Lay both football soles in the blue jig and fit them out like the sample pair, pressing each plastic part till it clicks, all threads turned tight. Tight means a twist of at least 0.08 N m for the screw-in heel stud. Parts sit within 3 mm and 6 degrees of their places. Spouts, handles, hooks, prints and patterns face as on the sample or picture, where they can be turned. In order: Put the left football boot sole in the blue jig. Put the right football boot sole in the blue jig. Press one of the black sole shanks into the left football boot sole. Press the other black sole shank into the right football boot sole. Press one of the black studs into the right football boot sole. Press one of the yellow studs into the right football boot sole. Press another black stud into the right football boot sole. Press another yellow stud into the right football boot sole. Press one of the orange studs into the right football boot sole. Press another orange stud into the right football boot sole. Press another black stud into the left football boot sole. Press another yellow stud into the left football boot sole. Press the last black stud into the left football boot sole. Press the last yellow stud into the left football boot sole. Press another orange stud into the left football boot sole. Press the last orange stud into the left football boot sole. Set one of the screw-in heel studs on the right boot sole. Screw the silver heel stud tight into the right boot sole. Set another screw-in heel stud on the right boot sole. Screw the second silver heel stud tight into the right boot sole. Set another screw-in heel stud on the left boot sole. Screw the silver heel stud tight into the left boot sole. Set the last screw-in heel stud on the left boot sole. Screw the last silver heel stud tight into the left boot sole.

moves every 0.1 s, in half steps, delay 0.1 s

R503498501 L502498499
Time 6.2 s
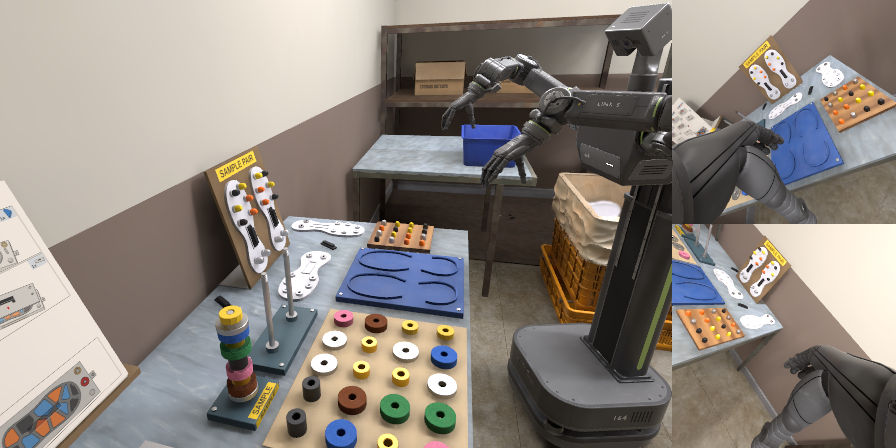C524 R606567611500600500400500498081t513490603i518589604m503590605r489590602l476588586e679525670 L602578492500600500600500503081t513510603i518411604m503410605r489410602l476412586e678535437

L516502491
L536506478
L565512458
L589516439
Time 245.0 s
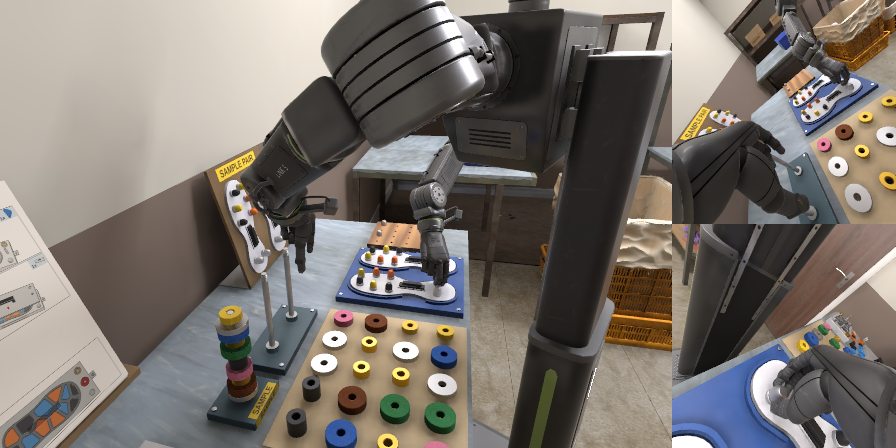C524 R559631465500600501495501400010t510527605i520551605m505548605r492534549l482533545e597555542 L485583409500600500486500401038t513495604i512427605m505464563r491467555l482467550e513503331

R505500498498610501500
R505500498498614501500
R505500498501622502500t508518494r500501499l500501500
R505500498501628502500
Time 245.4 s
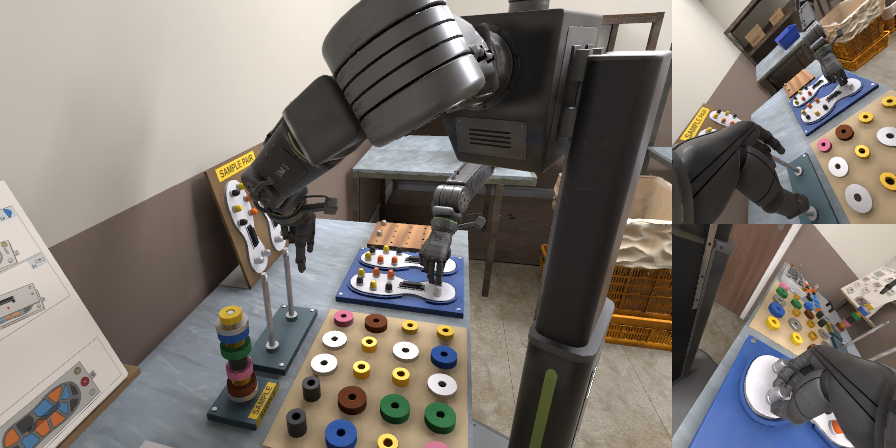C524 R559631465501600499440500420010t509526605i520550605m505548605r492535548l482534543e619563536 L485583409500600500486500401038t513495604i512427605m505464563r491467555l482467550e513503331

R505500498501634502500
R505500498501638502500e608546333
R505500498501640502500
R505500498500640500500t509519494
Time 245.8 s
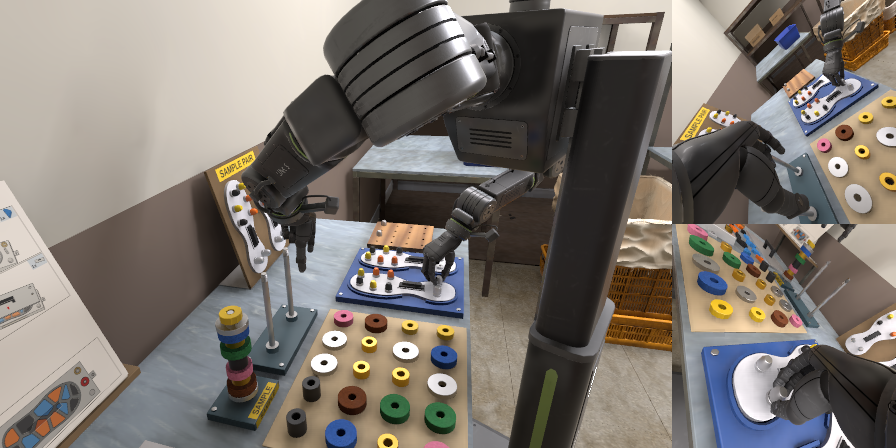C524 R559632465500600499402500478010t509526605i520550605m505548605r492536547l482535543e640572515 L485583409500600500486500401038t513495604i512427605m505464563r491467555l482467550e513503331

R505500496500640500500t505509498i499496499m500497499
R503498497500640500500t500499500i500499500m500499500e514504269
R505498496502618499500i500501500m500501500e501488283
R507498497504578498500t500498500i500501500m500501500
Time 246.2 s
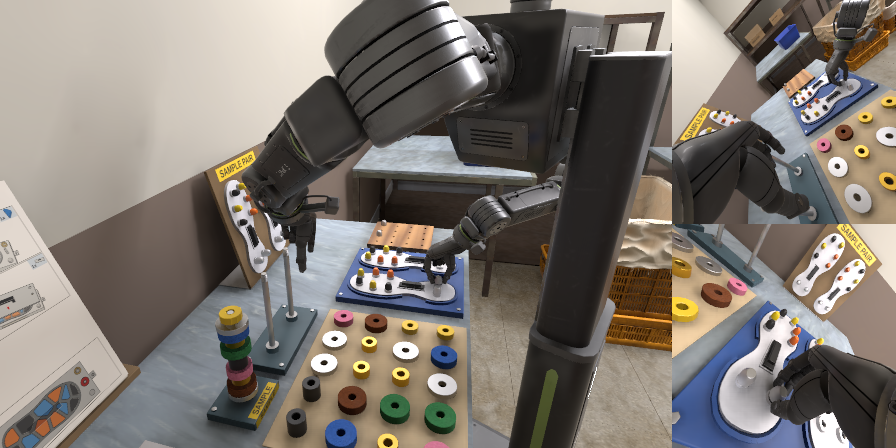C524 R559631466499600498414500551012t509525605i520551606m504549605r492536547l482535543e648576484 L485583409500600500486500401038t513495604i512427605m505464563r491467555l482467550e513503331

R508500499504516498500t501498500i500502500m500501499
R504500500502452499500t500497500i500503500m500501499
R503500503500404500500t502494500i500507499m500506499r500500501l500500501
R501498502500378500500t503496500i500507499m501507499r500498505l501498503e508500671
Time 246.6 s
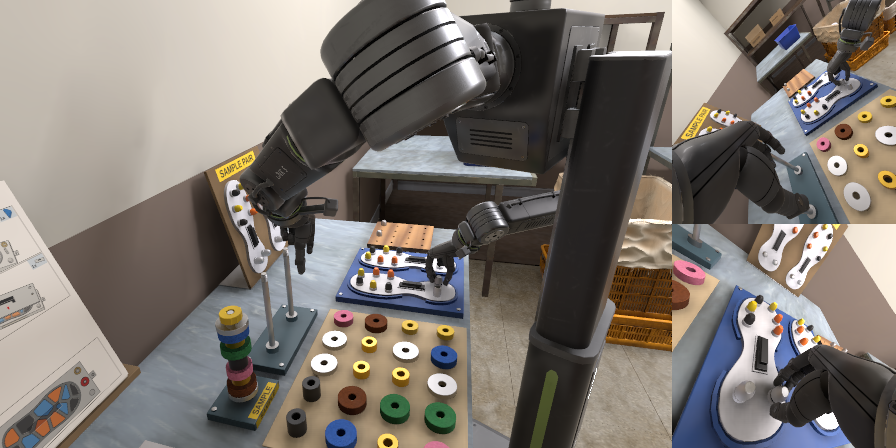C524 R559631465500600500431500572017t509523605i520553606m504553606r492536547l482535543e649574470 L485583408500600500486500401038t513495604i512427605m505464563r491467555l482467550e513503331

R501498502501368502500i500504500m501507500r500499504l500498504
R501500502501364502500t502500500m501502500l500499502
R503500501500362500500r500500502l500500501
R503500503500364500500l500500501
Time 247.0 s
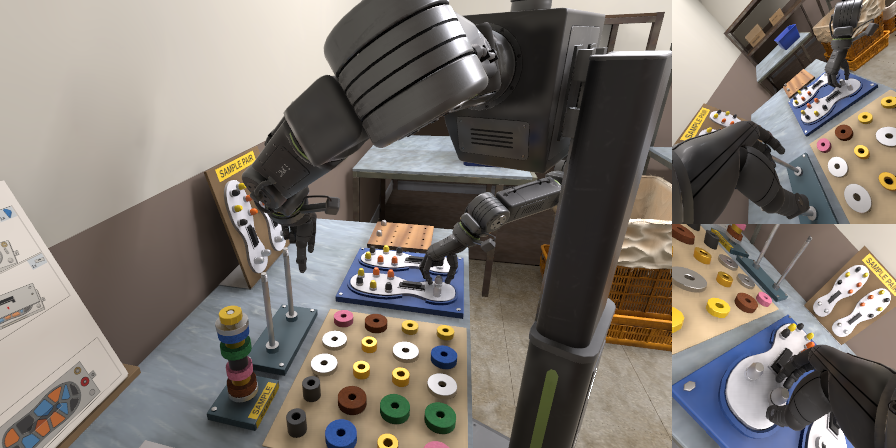C524 R559631464499600500400499507028t512519605i520559605m505560605r492535551l482533547e648574497 L485583409500600500486500401038t513495604i512427605m505464563r491467555l482467550e513503331

R504498505499368498500
R503498507497372499500r500500502l500500501
R503500507499376498500l500500501
R503500507499382498500r500499502l501500503
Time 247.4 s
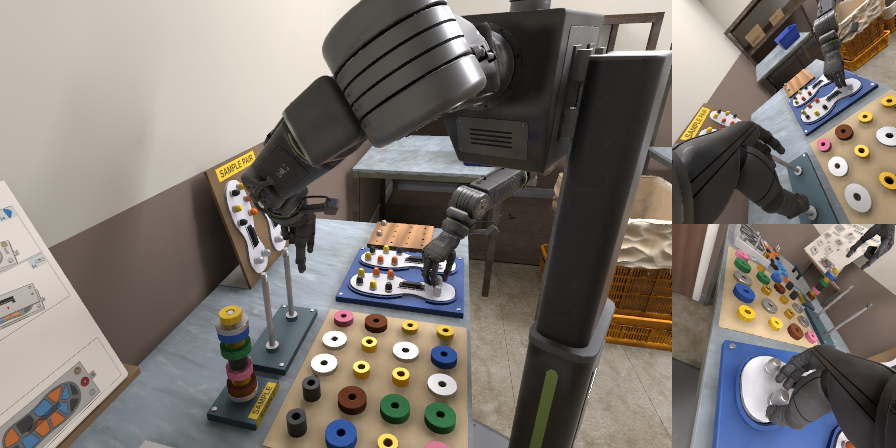C524 R559631464499600501421500438028t512519605i520559606m506560605r492534553l482533547e633569525 L485583409500600500486500401038t513495604i512427605m505464563r491467555l482467550e513503331

R502500505499386498500
R502498504499390498500l500500501
R501498502499390498500
R503498501499388498500
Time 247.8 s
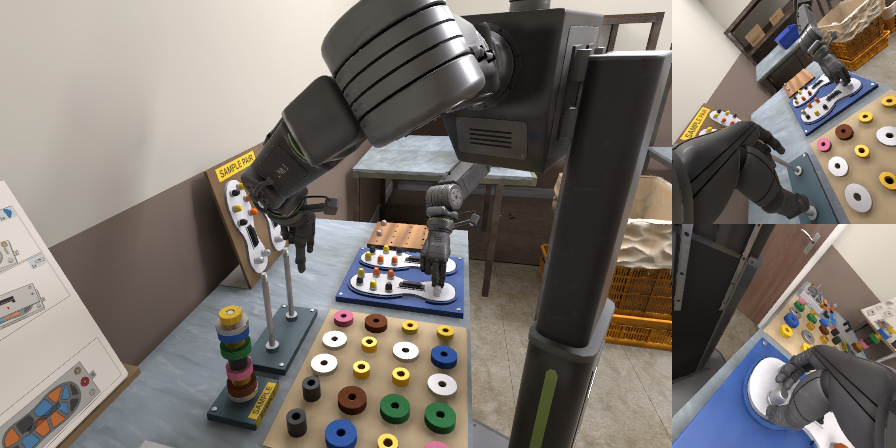C524 R559631465499600501466500406027t512519605i520559606m505559605r492533555l482533550e611562538 L485583409500600500486500401038t513495604i512427605m505464563r491467555l482467550e513503331

R504498498499382498500
R503498497500374500500m500505502
R501498497500368500500m500502501e364482459
R500498500500364500500m500500501
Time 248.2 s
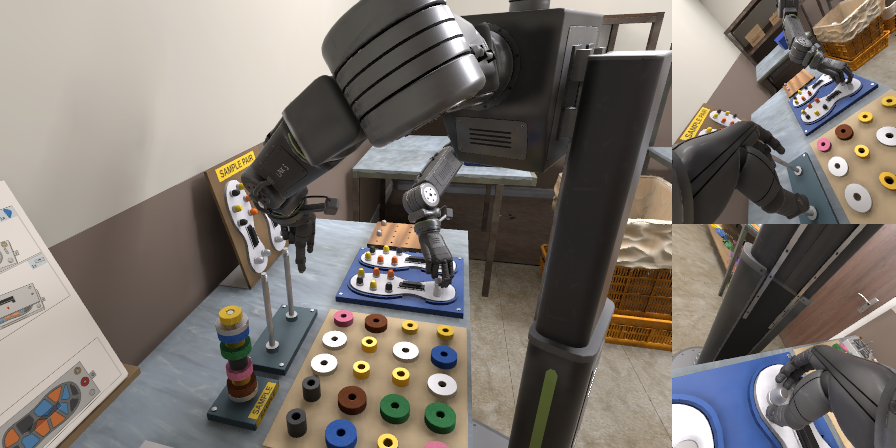C524 R559631465499600500536500407027t512519605i520559606m505559605r492533555l482533550e591557538 L485583409500600500486500401038t513495604i512427605m505464563r491467555l482467550e513503331

R500498500502362499500t500506500i500494500m500494500e368476433
R500498500502362499500e365464422
R502498499502384499500t500506500i500494500m500493499
R501498502502424499500t500505500i500494500m500494500
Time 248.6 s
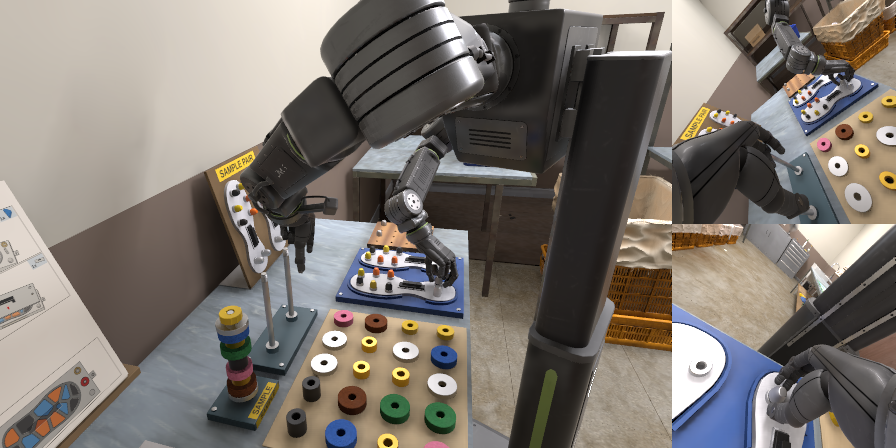C524 R559631465499600499590501456020t512523605i520555606m505556606r492533555l482533550e570554529 L484583409500600500486500401038t513495604i512427605m505464563r491467555l482467550e513503331

R503498501502462499500t500500499i500494500m500494500
Ri500498500m500495500
Rm500494499
Ri499498499m500498499
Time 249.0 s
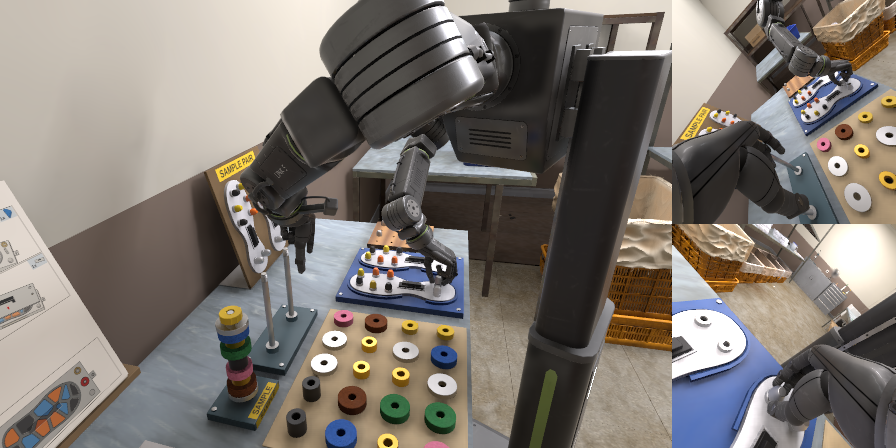C524 R559631465500600499599500487014t513524605i521551606m505550606r492533555l482533550e562551524 L485583408500600500486500401038t513495604i512427605m505464563r491467555l482467550e513503331

Rt501508498i499494498m500498498
R501500497500506500500t501513497i499492498m500496498r500500498l501500498
R502500499500542500500e522502525
R502500499500582500500r500500497
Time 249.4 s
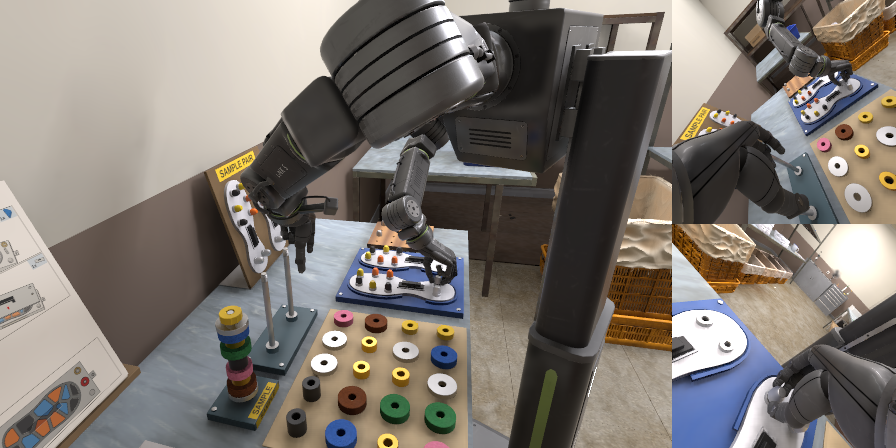C524 R559631465500600500599500487013t513524604i520550606m505548605r492533555l482533549e562551523 L485583409500600500486500401038t513495604i512427605m505464563r491467555l482467550e513503331

R503502501500616500500m499496498l500500498
R503502501498630501500t503513496i498493497m499495497r500500498
R503502503498636501500t503515496i498492497m499494497r500500498l500500498e611510569
R503500503498636501500t504516495i498492497r500500498l500500498
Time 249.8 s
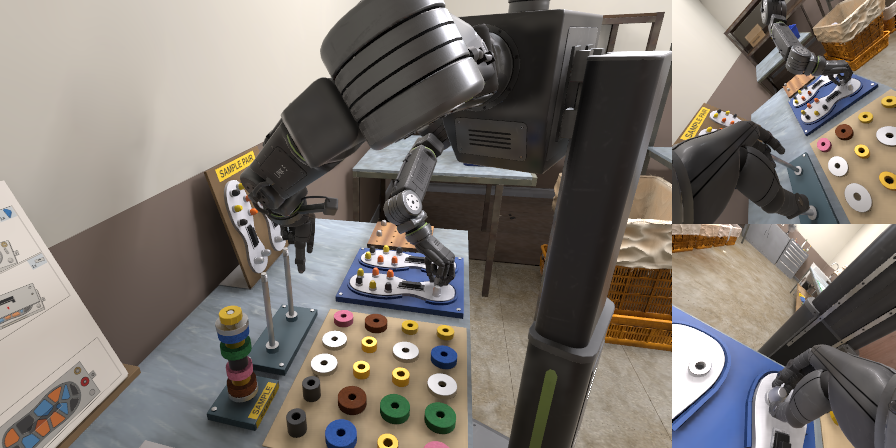C524 R559631465500600500585500447012t511524604i521549606m505547605r492533552l482533547e572553532 L485583409500600500486500401038t513495604i512427605m505464563r491467555l482467550e513503331

R503500501497632499500r500500498
R503500501497626499500t505516496r500500498l500501498
R504500500498620501500t505515496r500501498
R504500500498614501500
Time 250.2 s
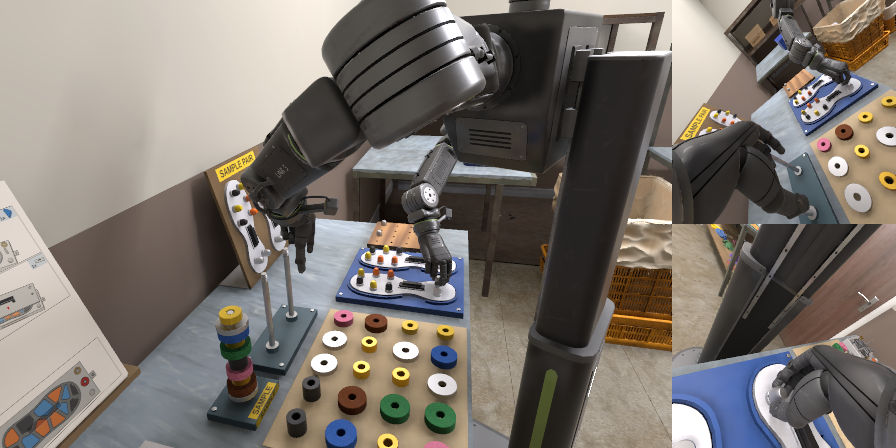C524 R559632465500600501527501404011t511525604i520549606m505547605r492533550l482533545e590554541 L485583409500600500486500401038t513495604i512427605m505464563r491467555l482467550e513503331

R504500500498610501500
R504500500498610501500
R504500500499614503500t506515496i498491497r499501499l500501499
R506500499499618503500
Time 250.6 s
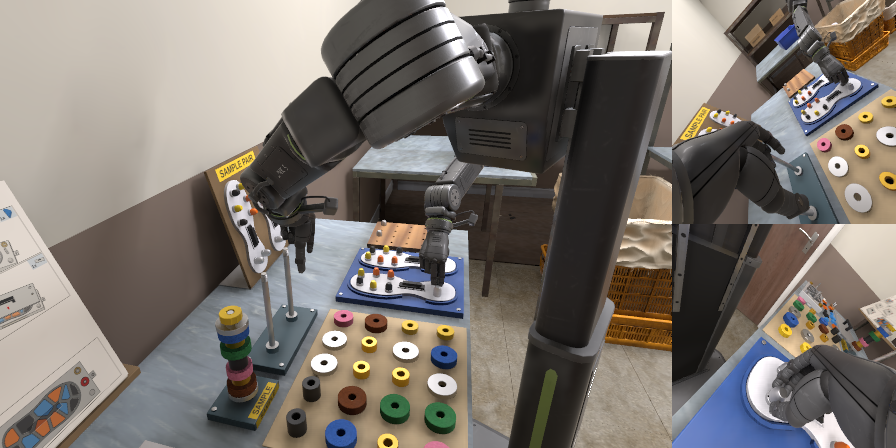C524 R559632465501600500466500406011t511525604i520549606m505547605r492534548l482534544e611561539 L485583409500600500486500401038t513495604i512427605m505464563r491467555l482467550e513503331

R506500499501624502500
R506500499501630502500
R506500499501634502500
R506500499501638502500
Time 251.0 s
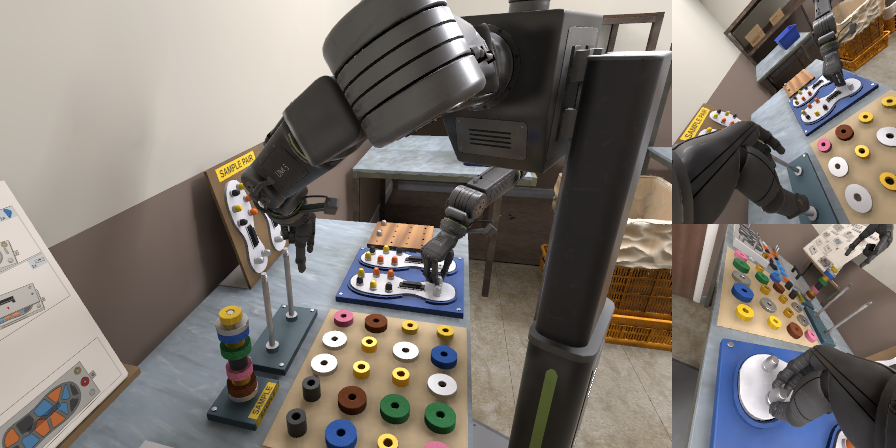C524 R558632465500600499412500453011t510524604i520548606m505547605r491535547l482535543e634570524 L485583409500600500486500401038t513495604i512427605m505464563r491467555l482467550e513503331

R508500499500640500500t508516495r500501500e572532311
R508500499500640500500t506512497i499494498m500496499e546524305
R507500497502640499500t502504499i499498499m500498499e520514297
R505500496502634499500t500499500i500500499m500500499r500499500e502496276
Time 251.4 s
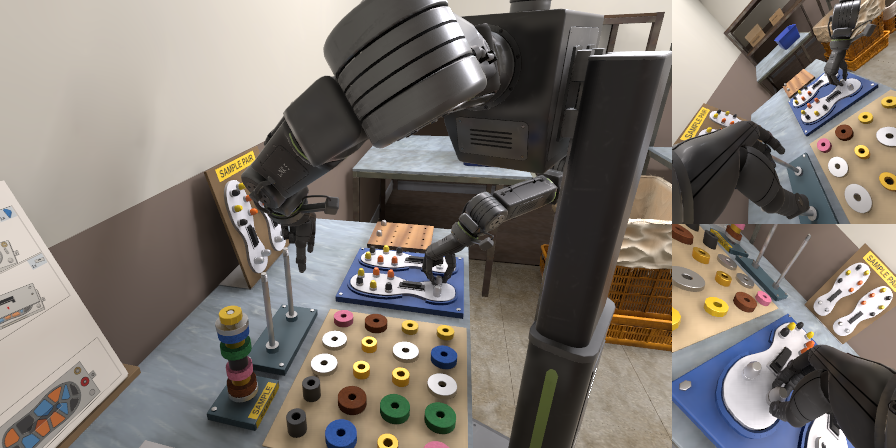C524 R559632466500600499401500516011t511525604i520549606m505548605r491535547l482535543e647575496 L485583409500600500486500401038t513495604i512427605m505464563r491467555l482467550e513503331

R505498496502598499500t500498500i500501499m500501499e497484314
R507498497502550499500t501498500i500501500m500501500
R506498499502482499500t500497500i500502500m500501499
R505500502502430499500t500494500i500507500m500504499r500500501l500500501
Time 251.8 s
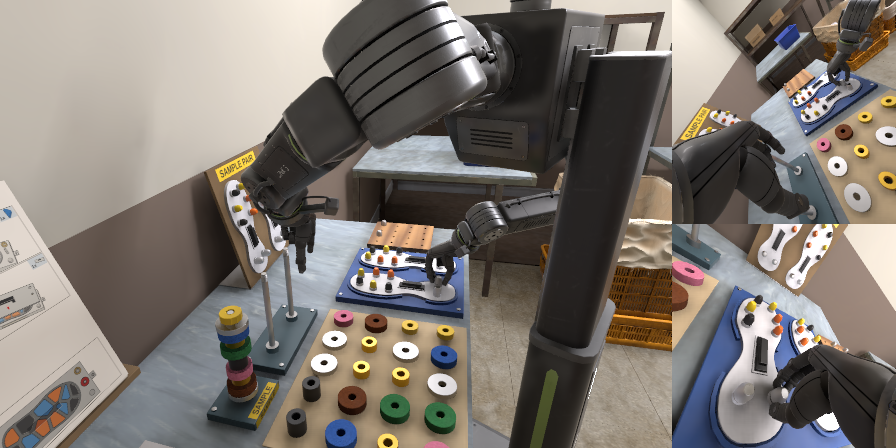C524 R559631465499600499433500574016t510523604i520551605m504552606r492535547l482535543e648575468 L485583408500600500486500401038t513495604i512427605m505464563r491467555l482467550e513503331

R503500503502416499500t501495500i500510500m500507499r500500503
R503498501501426502500t502499500i499508499m501508499r500501504l500498504
R501498502501442502500i499503500m501504500r500499505l501497504
R500500500500450500500i500499500r500500503l501498504
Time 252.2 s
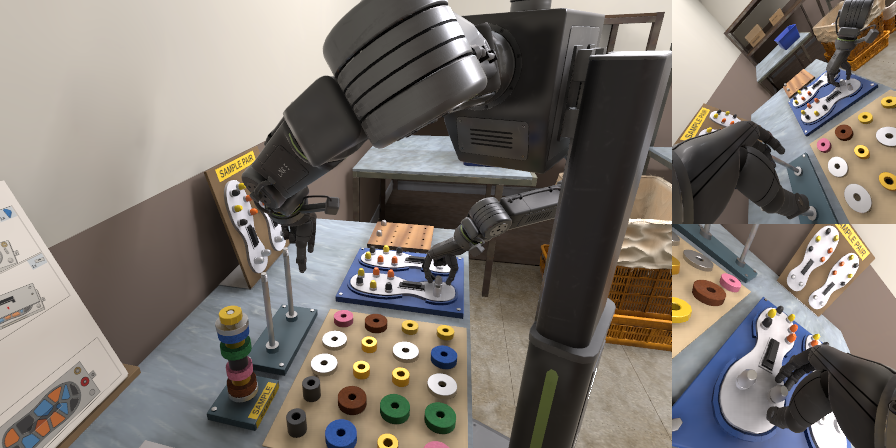C524 R559631465500600500411500545029t511518604i520560605m505559605r492535550l482535544e651574480 L485583409500600500486500401038t513495604i512427605m505464563r491467555l482467550e513503331

R501500502500454500500r500500503l500500503
R503500501500450500500m500499500r500500502
R501500502500426500500
R501500502500400500500r500500501l501500501
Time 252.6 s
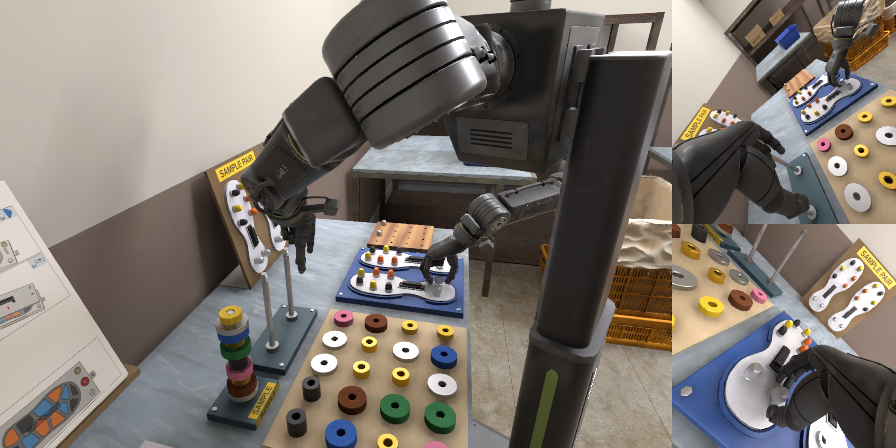C524 R559631465500600500402500519028t512519604i520559605m505560605r492534554l482533549e650574491 L485583408500600500486500401038t513495604i512427605m505464563r491467555l482467550e513503331

R501500502498380501500r500500501
R502500504497372499500
R502500505499372498500
R502498505499376498500
